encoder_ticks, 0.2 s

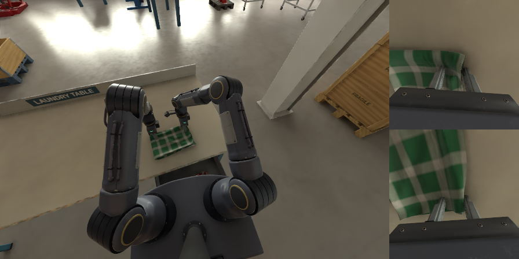R joints -10 68 8 73 -32 56 -57, 528 -40 836, -12 -1 -99, 99 8 -12, 38. L joints -27 66 -37 85 21 47 86, 507 149 836, -12 -1 -99, 99 8 -12, 39. Torso joints 568. Base. Head -12 57. Camera 42 -14 1568, 53 -11 -84, -20 -98 0
1930,2822,2142,2879,1687,2688,1396,38,1744,2794,1623,3018,2289,2581,3026,39,568,0,0,2048,1916,2701

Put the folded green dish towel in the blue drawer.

1933,2829,2145,2875,1693,2703,1390,33,1748,2799,1624,3011,2287,2600,3028,33,568,0,0,2048,1916,2701
